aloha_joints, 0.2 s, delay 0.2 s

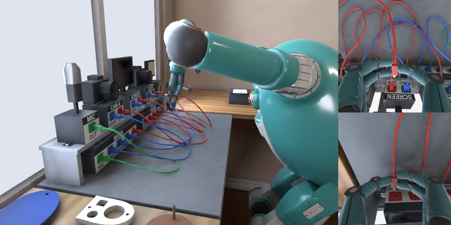R joints 122 64 -90 108 90 -73 -21, 531 -134 33, 16 3 -99, -3 100 2, 7, tips 0 -13 129, 12 11 130, -12 11 130. L joints 122 69 -65 122 99 -96 -9, 454 133 159, 20 -1 -98, 1 100 0, 7, tips 0 13 129, 12 -11 130, -12 -11 130. Torso joints 358. Base. Camera 227 986 346, 26 -93 -27, -96 -27 -1
[2.122, 1.203, -1.130, 2.124, 1.724, -1.667, -0.153, 0.06, 0.000, 0.013, 0.129, 0.012, -0.011, 0.130, -0.012, -0.011, 0.130, 2.124, 1.122, -1.573, 1.892, 1.577, -1.274, -0.358, 0.06, 0.000, -0.013, 0.129, 0.012, 0.011, 0.130, -0.012, 0.011, 0.130, 0.358, 0.000, 0.000, 0.000]

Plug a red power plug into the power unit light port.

[2.122, 1.203, -1.130, 2.123, 1.724, -1.667, -0.153, 0.00, 0.000, -0.006, 0.116, 0.012, 0.007, 0.116, -0.012, 0.006, 0.119, 2.117, 1.105, -1.569, 1.845, 1.573, -1.269, -0.388, 0.00, 0.000, 0.008, 0.113, 0.012, -0.007, 0.119, -0.012, -0.007, 0.119, 0.358, 0.000, 0.000, 0.000]
